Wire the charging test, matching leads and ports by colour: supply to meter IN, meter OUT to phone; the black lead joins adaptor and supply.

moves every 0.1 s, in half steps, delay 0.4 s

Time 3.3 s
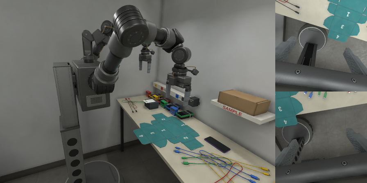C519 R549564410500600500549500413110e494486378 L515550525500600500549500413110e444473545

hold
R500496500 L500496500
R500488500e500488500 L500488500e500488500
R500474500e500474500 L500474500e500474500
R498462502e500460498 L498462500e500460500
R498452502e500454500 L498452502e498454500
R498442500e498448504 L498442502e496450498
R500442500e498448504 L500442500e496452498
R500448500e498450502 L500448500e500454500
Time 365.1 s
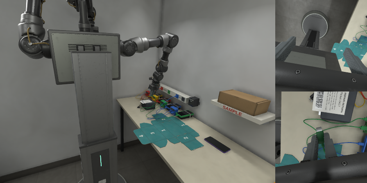C519 R536617571480595523576500565015e563490544 L415505519500600500590500544110e363418474

R546496572500598500500
R544502573502598500500
R542510573502598500500
R542512573500596498500
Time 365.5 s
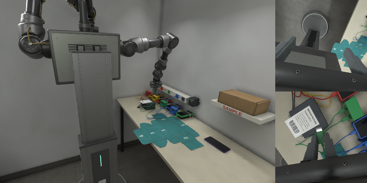C519 R546615586499595530600500505015e564491543 L415505519500600500590500544110e363418474

R546514572500592498500
R551516568500582498500
R568522562500558500500
R583526553500534500500
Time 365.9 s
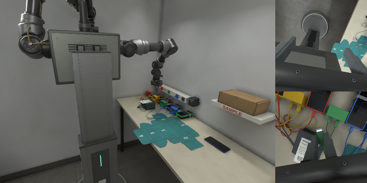C519 R554615599515595527586500449015e564502545 L415505519500600500590500544110e363418474

R578524539500514498500
R559516527500504498500
R533508514
hold
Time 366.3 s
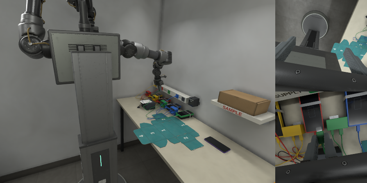C519 R566619614527595514545500411015e559525550 L415505519500600500590500544110e363418474

hold
R500498500
hold
hold
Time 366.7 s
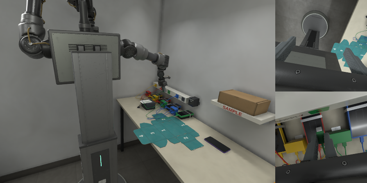C519 R576622619528595512541500409015e554532554 L416505519500600500590500544110e363418474

hold
R500500500
R506502501
R516506502
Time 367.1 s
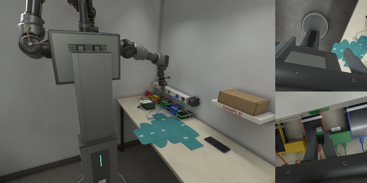C519 R576622619528595513542500409015e554532554 L415505519500600500590500544110e363418474

R528510503
R534512506
R533508508
R529504507
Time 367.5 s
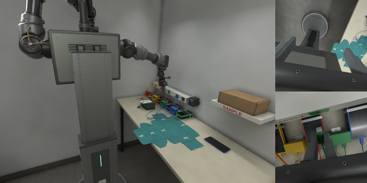C519 R577622619528595513542500409015e554532555 L415505519500600500590500544110e363418474

R523502509502500498500
R517500508
R515500506
R515500508502500496500
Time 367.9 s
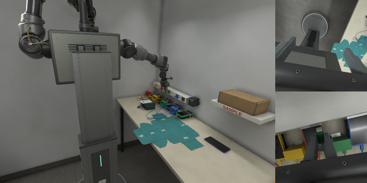C519 R584624621528595513542500409015e552534557 L415505519500600500590500544110e363418474

R515500508
hold
hold
hold
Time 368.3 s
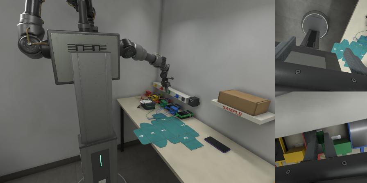C519 R585625621528595513542500409015e549535559 L415505519500600500590500544110e363418474

R513500508
R515500508
R517500508
R521500510
R521500510
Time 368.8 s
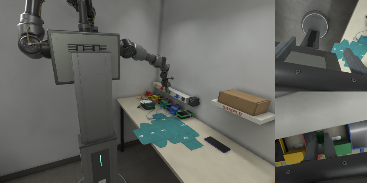C519 R586625621528595513542500409015e549535559 L415505519500600500590500544110e363418474

R521500510
hold
hold
hold
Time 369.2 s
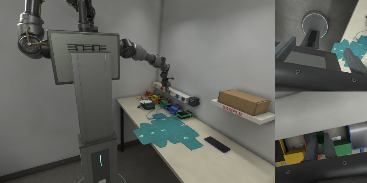C519 R587625622528595513542500409015e548536560 L415505519500600500590500544110e363418474

R515500508
R513500506502500496500
R508500505502500498500
R504500502500500500500
R502500500
R500500500500500500500
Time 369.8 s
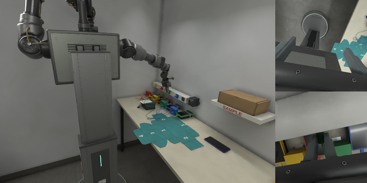C519 R587625622528595513542500409015e548536560 L415505519500600500590500544110e363418474

hold
hold
R500500500500500500510
R500500500500500500509
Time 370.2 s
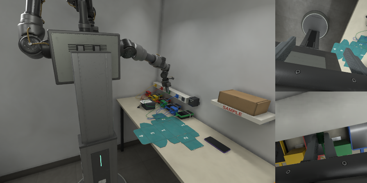C519 R587625622528595513542500409015e548536560 L415505519500600500590500544110e363418474

hold
hold
R494492497
R489478493
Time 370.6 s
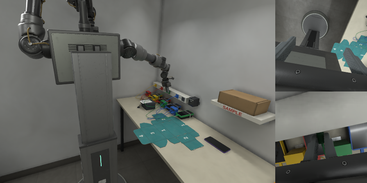C519 R587625622528595513542500409022e548536560 L415505519500600500590500544110e363418474

R469466487
R440458479500496500500
R408466478500486502490
R385482487498470504500
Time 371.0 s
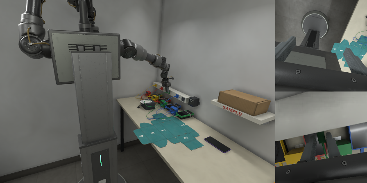C519 R586624622528595513542500409024e549535559 L415505519500600500590500544110e363418474

R371502504495454508500
R363516521493440507500
R362522531493434507500e475528523
R364524531493432507500
